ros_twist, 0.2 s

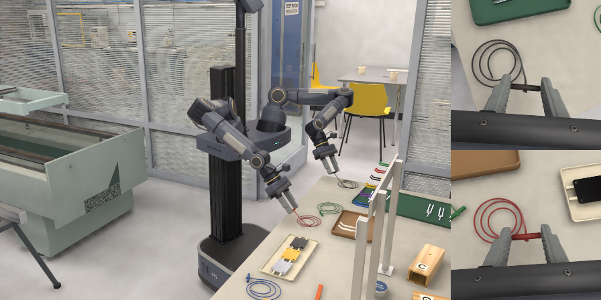R 641 -350 870, 62 17 -76, 27 -96 0, 39. L 521 78 870, 61 -8 -79, -12 -99 1, 39. Base. Camera 1594 -1492 1634, -72 61 -34, 65 76 -2

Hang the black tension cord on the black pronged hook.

right_twist: {linear: {x: -0.002, y: 0.000, z: 0.238}, angular: {x: 0.00, y: 0.00, z: 0.00}}
right_gripper: {position: 0.000}
left_twist: {linear: {x: 0.000, y: -0.001, z: 0.237}, angular: {x: 0.00, y: 0.00, z: 0.00}}
left_gripper: {position: 0.029}
cmd_vel: {linear: {x: 0.000, y: 0.000}, angular: {z: 0.00}}
